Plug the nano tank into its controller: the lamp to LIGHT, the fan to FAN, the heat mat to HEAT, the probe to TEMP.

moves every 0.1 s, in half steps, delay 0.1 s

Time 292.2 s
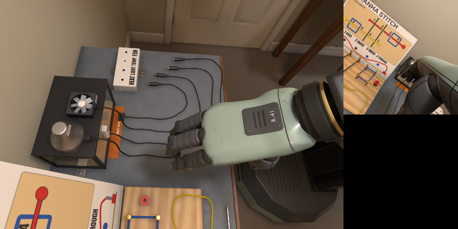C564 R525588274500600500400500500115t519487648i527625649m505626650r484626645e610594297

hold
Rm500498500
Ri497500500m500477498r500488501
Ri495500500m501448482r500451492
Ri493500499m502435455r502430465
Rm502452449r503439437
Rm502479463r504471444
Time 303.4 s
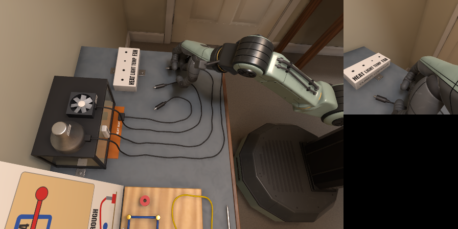C564 R512637352460591488472500596012t522534629i523577630m508553590r487548579e625622324

Rt500501500i500499500
R500500500500500500500t500501500i500499500
R498500500t501504499i501497499m500500498r500500498
R481510495t500499500i500501500m500500501r500500501
R464522488t500500501m500500501r500500501
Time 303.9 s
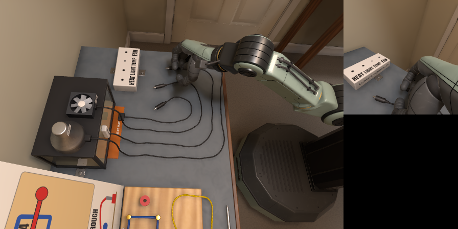C564 R511637352460591488471500596008t522537628i524575630m508553588r487549578e625623324

R453536485500498500500
R457546487500496500500
R474546490500496502500
R489536496
R498526498500498502500t500500499
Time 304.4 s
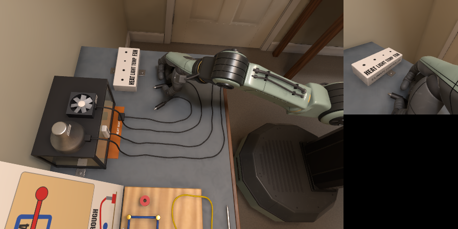C564 R502648349460591487469500595010t522536629i524577630m508553590r487548580e621620323

R500514500
R500506500
hold
R500502500t500501500i500499500
Rt500504500i500495500
hold
Ri501495500
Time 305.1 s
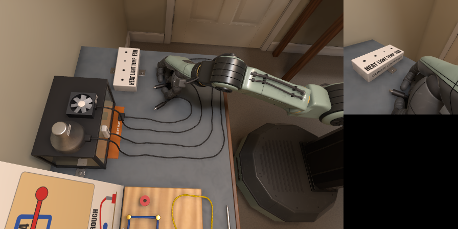C564 R502650349460591487468500595007t523538628i524574630m508553590r487548580e622620323

Ri501495500
Rt499502500i500495500
Ri500495500
Rt499503500i500495500
Rt499500500i500499499
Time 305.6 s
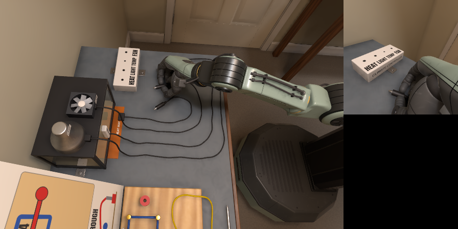C564 R502650349460591487468500595001t523540628i524568631m508553590r487548580e622620323

Rt500502499i500498498m500500497r500500497
Rm500500496r500500496
R500496500t501504499i501496499
R500488500t500504499m500500496r500500496
R500480500t500503499i500497499m500500496
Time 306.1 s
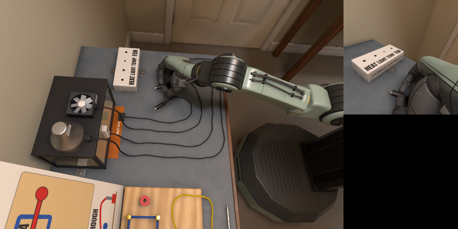C564 R502650349460591487468500595000t523541628i525567631m508553586r487549576e621620323

R500478500t500502500i500498499m500500496r500500497
Rr500501498
hold
R500500500t501502499
hold
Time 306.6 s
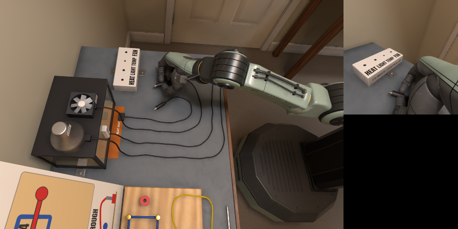C564 R502647349460591487468500595000t522541629i525567631m508553581r487549572e621620323

R500494500502498500500t501503499
R498474500512490496500t501504498i501497498m500500499
R494450501523480494500m500501498r500501498
R490434504539468494500t501505498i501496498m500501497
R487434510551458492500i500495498m500501497r500501497
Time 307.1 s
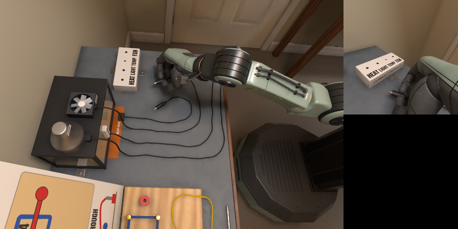C564 R501641349463592492461492592000t523541628i525567631m508553580r487550572e620619323

R482440515555454491500t500506498m500500497
R479446520555454491500t501507497i501494497r499501498
R476454526558454493500t501508497i502493497
R472462529556454493500t501508496i501492496
R472472529553456491500t501509496r500500499
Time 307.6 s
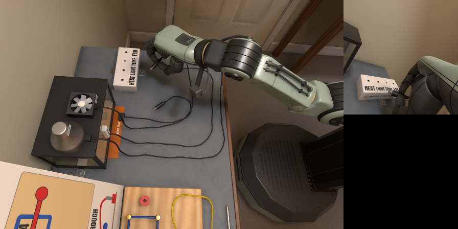C564 R496625355467591526427458553000t523542628i525566631m508554577r486551568e619619323

R472478529552456494500m500501499
R472486529548458494500
R472494527546462495500
R474498526542466495500
R476502524538468494500
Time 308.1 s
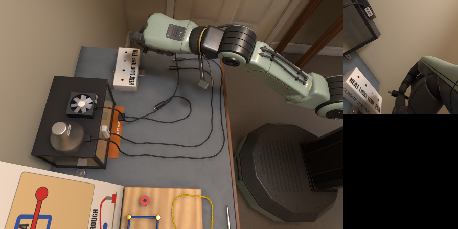C564 R487618365456572554412453492000t523542628i525566631m508554576r486551567e619618329

R477504520536468494500
R479508520534470495500
R479512518532472495500
R480514517532474495500
R480514515532474495500
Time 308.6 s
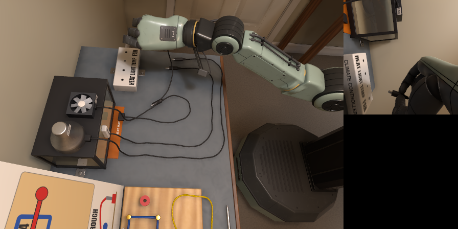C564 R481619370445557561416465458000t523542628i525566631m508554576r486551567e618617333

R480514515530472495500
R480518513530472495500
R480522511530474495500
R475526510528478496500
R473532508520482497500
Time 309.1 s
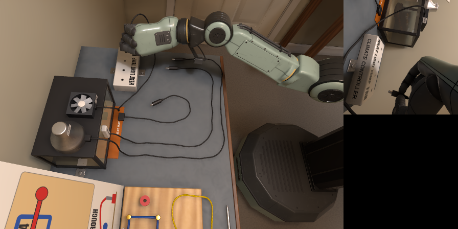C564 R475623374432542561429485431000t523542628i525566631m508554576r486551567e615614338

R479528505512490498500
hold
Rt501508496i501493496
R502498500500498500500t501505498i501496498
Rt501504498
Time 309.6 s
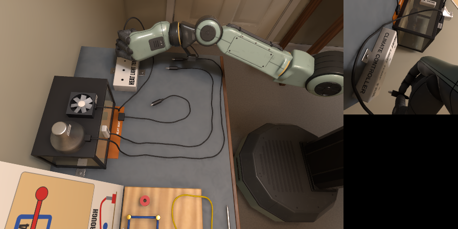C564 R470628375428537559435494424000t523542628i525566631m508554576r486551567e612610341

Rm500499501
Rr500500501
R500504498
R498510498498500498500
R496514501
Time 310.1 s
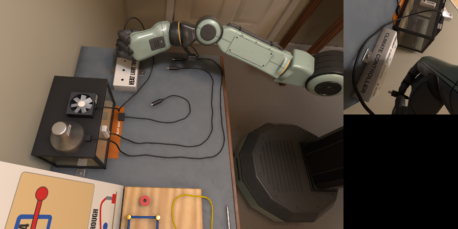C564 R470629375428537558435494424000t523542628i525566631m508553577r486551568e611610341

R496516503498500498500
R498516502497500496500
R500512500497500496500
R500510500498500498500
R500510500
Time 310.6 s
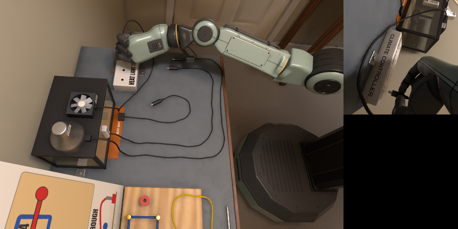C564 R469633375429540558435494424000t523542628i525566631m508553577r486551568e610609341

R500508500
R500508500
R500508498
R500508498
R500506500t502506498i501495498
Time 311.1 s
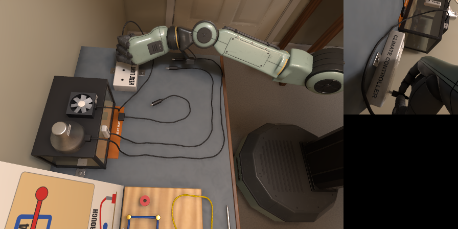C564 R469634375429540557435493424000t522542628i525566631m508553577r486551568e610609341

Rt502507497i501494497r500500499
Ri501493497m500501499
Rt502508496i501492496
R500506500t503514493i503487492m500500501r500500501
R500510500t504522488i504480487
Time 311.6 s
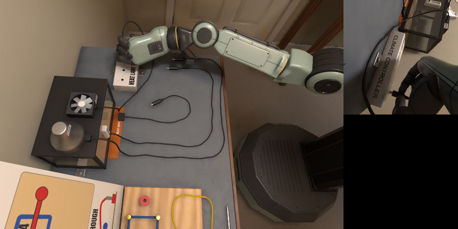C564 R469634376429540557435493424000t522542628i525566631m508554576r486551567e610609341

R502514500t504523486i505479485m500500501
R502518498t504524486i504478485m500500499
R500522498r500500499
R500526498
R502530498i505477484
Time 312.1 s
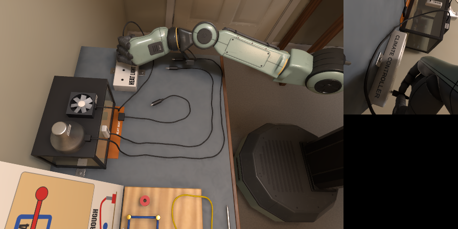C564 R469635376428540557435493424000t522543628i525567631m508554576r486551568e610609341

R502536498
R500532498
Rt504523487
hold
hold
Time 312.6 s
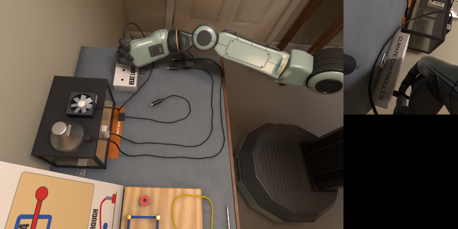C564 R470637376428539558435493424000t520543628i524567631m508554576r486551568e610609341

R500518498
R500508500t504517491i504482489
R498504498t501506497i501493496
R498500498t500499500i500499500
R498500498i500501500
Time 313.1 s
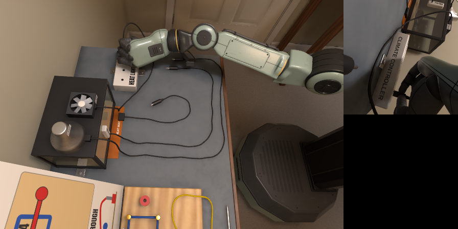C564 R470637375429540557435493424000t520543628i525567631m508554576r486551568e611609341

Rt500499500
Ri500502500
R498500500t500498500i500504500
Rt501494500i499509499m500499504r500499503
Rt502493501i499507499m500498508r500498507
Ri499504499m500498509r501497508
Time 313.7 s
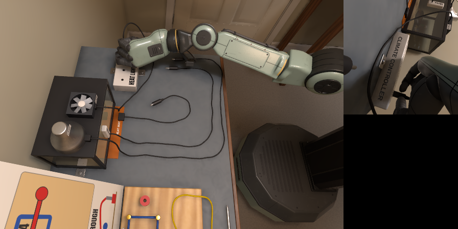C564 R469637375429540557435493424007t520538628i524574631m508553578r486551569e610609341

R502500498t501500500m500500507r500498508
R513496490t500503500i500499500m500501506r500499505
R525492480r500500503
R539484467r500500502
R543476463
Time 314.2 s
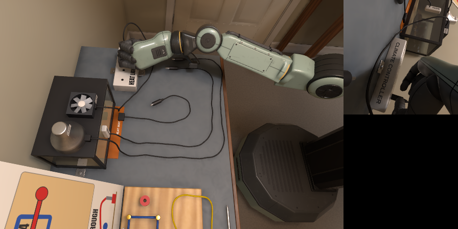C564 R474635371429540557435493424007t522537629i524575631m508553589r486548579e616614338

R528484475t501501500
R509494492
hold
hold
R510482498488512502500t500497500i500502500
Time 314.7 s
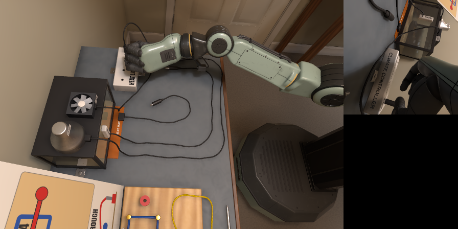C564 R478633368429540557435493424007t522538629i524575631m508553589r486548580e619617336

R520466497474522504500t500494500i500506500
R521466495471528507500t500490501i499509500
R518472497471530507500t500489501i499510500
R516476497471528507500t499489502i498511501
R516478497471528507500t497489507i497511507
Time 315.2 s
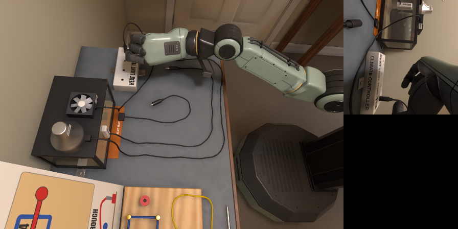C564 R484625367441553561420472447025t522525630i522587631m508553589r486548580e623620333

R517478495468530505500t497489512i497511512
R519478495468532505500t498490515i498510516
R521478495467532507500t500493512i500504511
R521480495465534508500t502496506i500503506
R523480494462536506500t502499502i500502502
